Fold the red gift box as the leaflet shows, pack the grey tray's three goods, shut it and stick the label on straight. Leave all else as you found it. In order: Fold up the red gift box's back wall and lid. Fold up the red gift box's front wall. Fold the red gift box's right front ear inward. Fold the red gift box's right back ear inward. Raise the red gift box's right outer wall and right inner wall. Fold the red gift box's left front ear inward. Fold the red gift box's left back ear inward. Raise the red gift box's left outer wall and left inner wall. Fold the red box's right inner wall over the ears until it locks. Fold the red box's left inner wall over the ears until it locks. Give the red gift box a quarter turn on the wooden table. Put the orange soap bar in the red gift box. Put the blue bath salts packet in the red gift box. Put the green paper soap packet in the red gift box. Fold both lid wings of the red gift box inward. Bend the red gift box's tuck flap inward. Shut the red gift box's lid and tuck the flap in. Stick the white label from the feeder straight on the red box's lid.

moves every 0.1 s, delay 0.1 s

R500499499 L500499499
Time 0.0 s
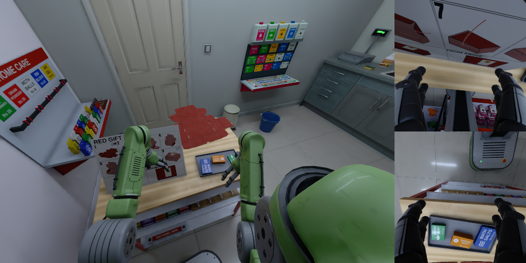C543 R551659338500600500409500459126t518426647i518574647m482574647r482426647e542624266 L445654340500600500591500541126t518574647i518426647m482426647r482574647e449607264 E476543

E510503
E535511
E568521
E592529
E598530
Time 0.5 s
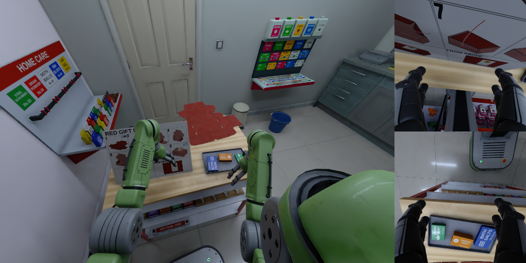C545 R563659332500600500405500470126t518426647i518574647m482574647r482426647e546623262 L458653345500600500595500531126t518574647i518426647m482426647r482574647e453606270 E483545

E580525
hold
hold
hold
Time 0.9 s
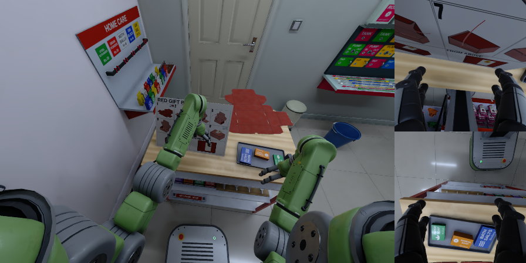C552 R595656305500600500400500505126t518426647i518574647m482574647r482426647e555621246 L501651355500600500600500496126t518574647i518426647m482426647r482574647e470604286 E503551

hold
hold
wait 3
B499497501
B498492503
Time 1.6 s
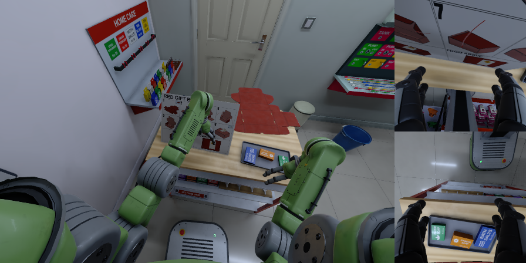C552 R597656303500600500400500507126t518426647i518574647m482574647r482426647e555620245 L504651355500600500600500493126t518574647i518426647m482426647r482574647e472604287 E505552

B496486505
B495482507
L502499498 B493477508
B492472510
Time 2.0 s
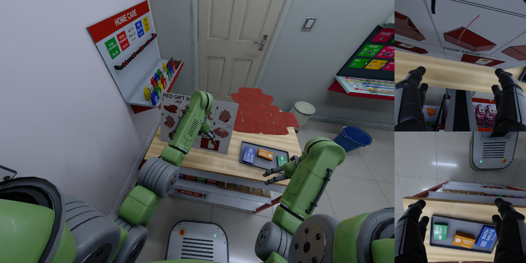C552 R598656303500600500400500508126t518426647i518574647m482574647r482426647e556620244 L505651355500600500600500493126t518574647i518426647m482426647r482574647e473603286 E505552

B491468512
B491464513
R500500499 B489460514
B488455516
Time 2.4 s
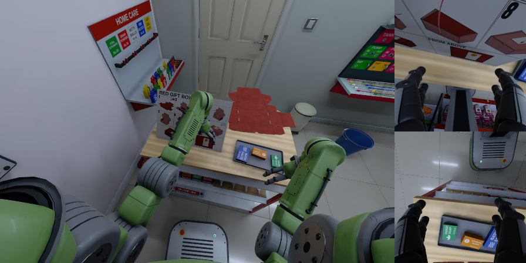C552 R597656303500600500400500508126t518426647i518574647m482574647r482426647e556620245 L504651355500600500600500493126t518574647i518426647m482426647r482574647e472604287 E505552

B487452518
L501499498 B487448519
B486445520
B485442521
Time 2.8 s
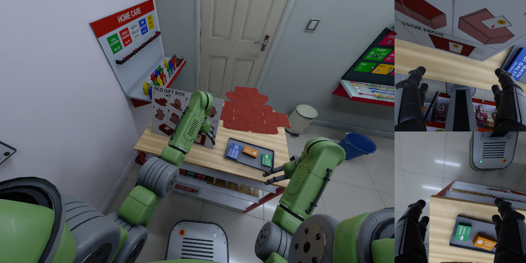C552 R597656303500600500400500507126t518426647i518574647m482574647r482426647e555620244 L504651355500600500600500493126t518574647i518426647m482426647r482574647e472604286 E505552

B484440522
B483437523
B483435523
B482433524
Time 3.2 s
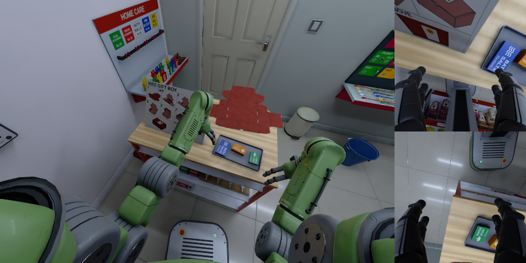C552 R597656303500600500400500507126t518426647i518574647m482574647r482426647e555620244 L504651355500600500600500493126t518574647i518426647m482426647r482574647e472604286 E505552

B482432525
B482431525
B482430525
B482431525
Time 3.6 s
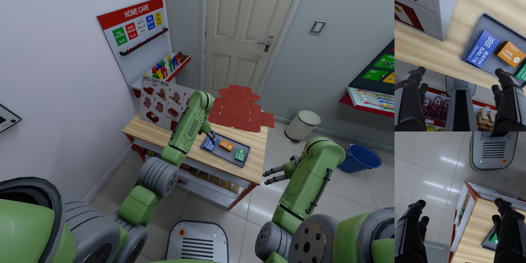C552 R597656303500600500400500507126t518426647i518574647m482574647r482426647e555620245 L504651355500600500600500493126t518574647i518426647m482426647r482574647e472604287 E505552

B482430526
B482430525
B482432525
B483433524
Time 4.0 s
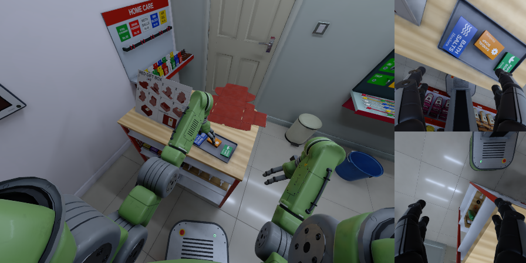C552 R597656303500600500400500507126t518426647i518574647m482574647r482426647e555620245 L504651355500600500600500493126t518574647i518426647m482426647r482574647e472604287 E505552

B483434524
B483435523
B484438523
B484440522
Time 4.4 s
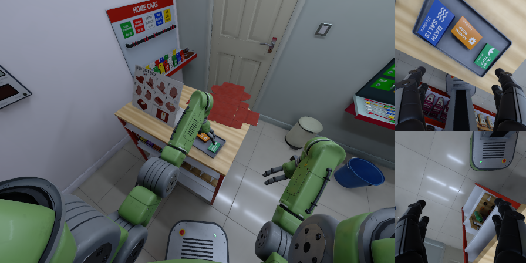C552 R597656303499600500400500507126t518426647i518574647m482574647r482426647e555620245 L504651355500600500600500493126t518574647i518426647m482426647r482574647e471604287 E504552

B485443521
B486446519
B487449518
B487453517
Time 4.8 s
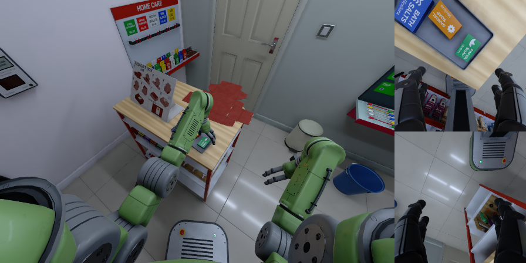C552 R597656303499600500400499507126t518426647i518574647m482574647r482426647e555620245 L504651355500600500600500493126t518574647i518426647m482426647r482574647e471604287 E504552

B488458516
B489461514
B491465513
B492469511
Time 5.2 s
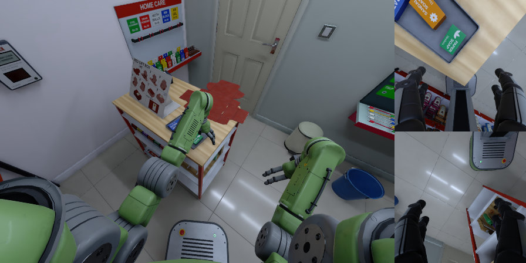C552 R597656303499600500400499507126t518426647i518574647m482574647r482426647e554620245 L504651355500600500600500493126t518574647i518426647m482426647r482574647e471604287 E504552

B493474510
B494479508
B495484506
B496488504
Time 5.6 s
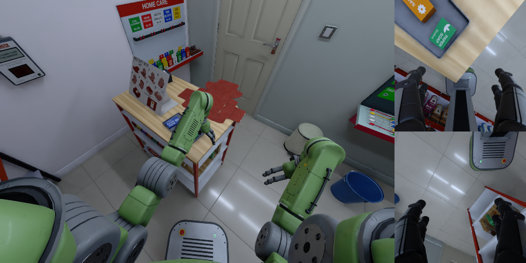C552 R597656303499600500400499507126t518426647i518574647m482574647r482426647e554620245 L504651355500600500600500493126t518574647i518426647m482426647r482574647e471604287 E504552

B498493502
B500497501
B503497501
B507492503
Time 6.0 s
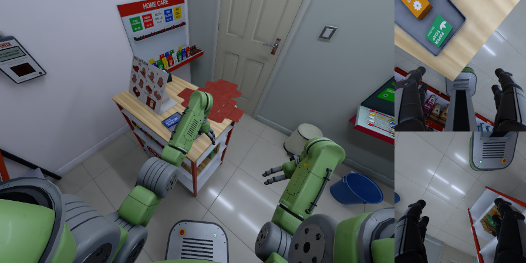C552 R597656303499600500400499507126t518426647i518574647m482574647r482426647e554620245 L504651355500600500600500493126t518574647i518426647m482426647r482574647e471604287 E504552

B512486505
B517480507
B521475508
B525470510
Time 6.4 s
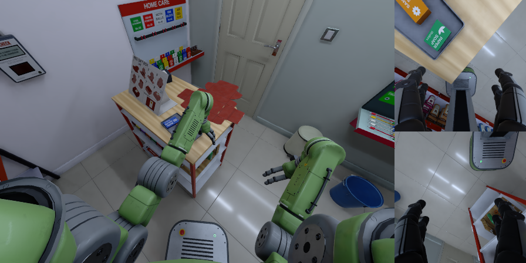C552 R598656303500600500400500508126t518426647i518574647m482574647r482426647e557621245 L505651355500600500600500493126t518574647i518426647m482426647r482574647e473604287 E505552

B528466511
B532462513
B535459514
B539456515
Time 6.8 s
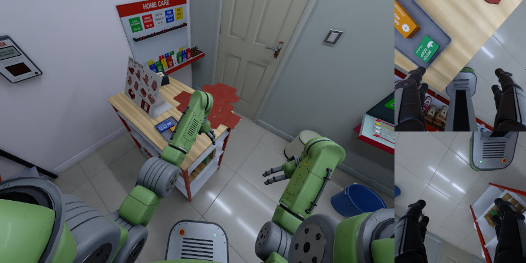C552 R597656303500600500400500507126t518426647i518574647m482574647r482426647e555621245 L504651355500600500600500493126t518574647i518426647m482426647r482574647e472604287 E505552

B542452516
B544449517
B545446518
B547445519
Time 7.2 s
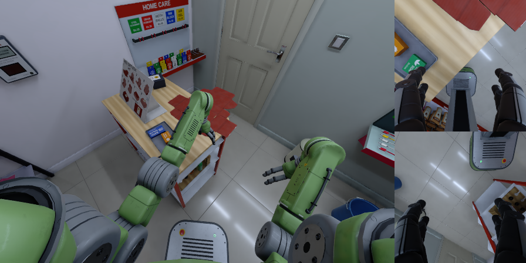C552 R597656303500600500400500508126t518426647i518574647m482574647r482426647e556621245 L504651355500600500600500493126t518574647i518426647m482426647r482574647e472604287 E505552

B548444519
B549443519
B550443519
B550443520
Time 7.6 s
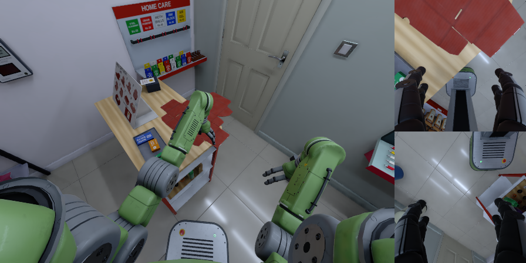C552 R597656303500600500400500507126t518426647i518574647m482574647r482426647e555620245 L504651355500600500600500493126t518574647i518426647m482426647r482574647e472604287 E504552

B549443520
B548444519
B547445518
B545448517
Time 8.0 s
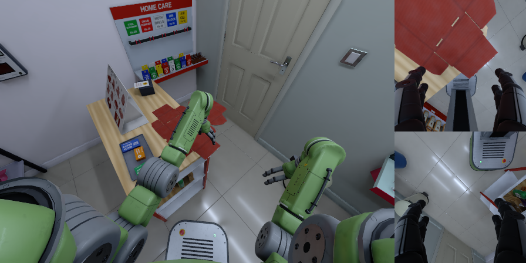C552 R597656303500600500400500507126t518426647i518574647m482574647r482426647e555620244 L504651355500600500600500493126t518574647i518426647m482426647r482574647e472604286 E505552

B543450517
B541453516
B537456515
B534459514
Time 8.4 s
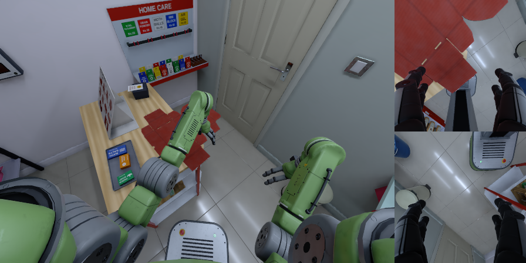C552 R597656303499600500400499507126t518426647i518574647m482574647r482426647e554620244 L504651355500600500600500493126t518574647i518426647m482426647r482574647e471604286 E504552

B531463513
B528468511
B523473509
B519478507
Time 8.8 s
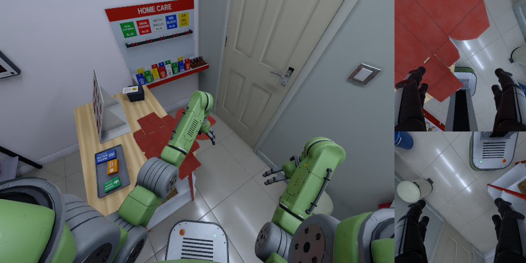C552 R597656303499600500400499507126t518426647i518574647m482574647r482426647e554620244 L504651355500600500600500493126t518574647i518426647m482426647r482574647e471604286 E504552

B515482506
B511487504
B506493503
hold
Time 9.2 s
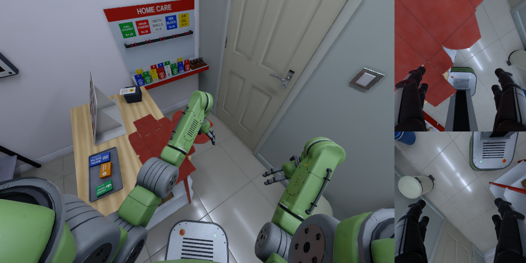C552 R597656302499600500400500507126t518426647i518574647m482574647r482426647e554620244 L504651354500600500600500493126t518574647i518426647m482426647r482574647e471604286 E504552

hold
hold
hold
hold
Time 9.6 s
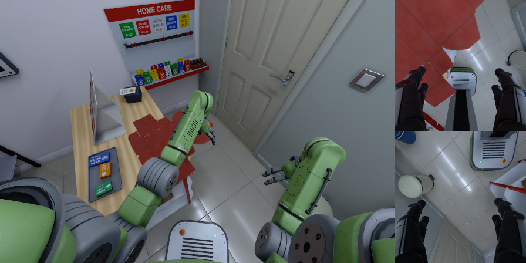C552 R597656303500600500400500507126t518426647i518574647m482574647r482426647e555620244 L504651355500600500600500493126t518574647i518426647m482426647r482574647e472604287 E505552

hold
hold
hold
hold
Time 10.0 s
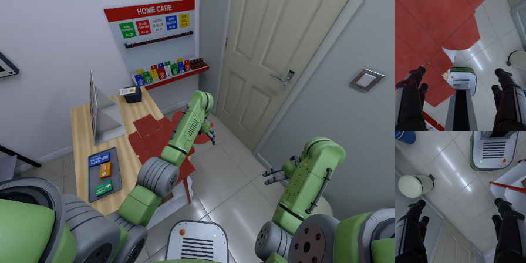C552 R597656303500600500400500507126t518426647i518574647m482574647r482426647e555620244 L504651355500600500600500493126t518574647i518426647m482426647r482574647e471604286 E504552

R507513496495496494500t500502500i500499500m500499500r500501500 L487498512506500503500
R518529494490492488500t500507500i500493500m500493500r500507500e500509502 L475495527513501507500
R531543498485486480500t500512500i500488500m500488500r500512500 L461490544520501512500
R540550505484481473500t500511500i500489500m500489500r500511500e500523506 L450483555525501516500e497503502
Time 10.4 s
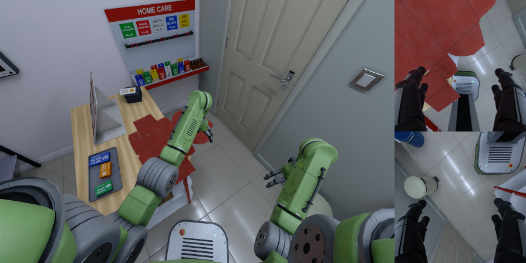C552 R601662302508599493400508502126t518429647i518571647m482571647r482429647e555623245 L499650361495600508600505492126t518574647i518426647m482426647r482574647e471604287 E505552

R543547519488475468500t500509499i500490499m500490499r500510499 L444474559528501518500
R539539533493472468500t500506500i500489500m500489500r500511500 L444466558529502519500
R530530549500469469500t500504500i500489500m500489500r500511500 L445457554529503520500
R518525561505467472500t500505500i500488500m500488500r500512500 L448451549529503520500
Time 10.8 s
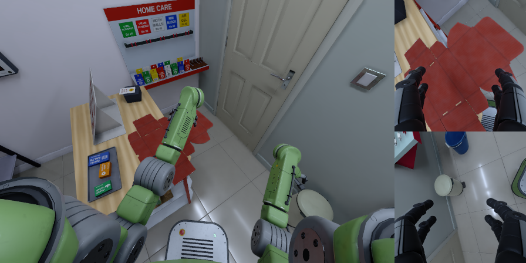C552 R619680308550586485416543467098t518442647i518556647m482556647r482444647e555632248 L477639385473586543595531497126t518574647i518426647m482426647r482574647e468605288 E504552

R502521571510465476500t500507500i500489500m500489500r500511500 L451443544529504521500
R488517576514463480500t500508500i500489500m500489500r500511500 L454437540529505523500
R472513576517463485500t500509500i500488500m500488500r500512500 L460431534529506524500
R460510573518463490500t500509500i500488500m500488500r500512500 L466425529530507526500
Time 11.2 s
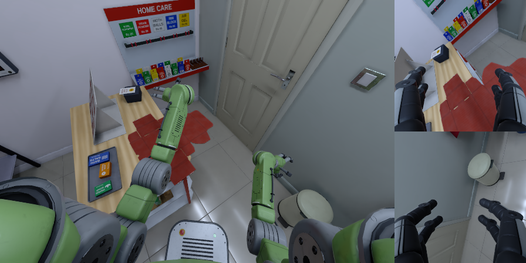C552 R623689337574563523458570443077t518450647i518543647m482543647r482457647e554639249 L457616405455553572582557509126t518574647i518426647m482426647r482574647e465609289 E505552

R448507565518463494500t500509500i500488500m500488500r500512500e498503501 L473421521529508528500
R439504558517463497500t500509500i500488500m500488500r500512500e499498499 L481419515529510530500e489512502
R430501549517463501500t500511500i500487500m500487500r500513500 L492419507527512532500
R425499540517464504500t500512500i500494500m500494500r500506500 L502424500525513535500
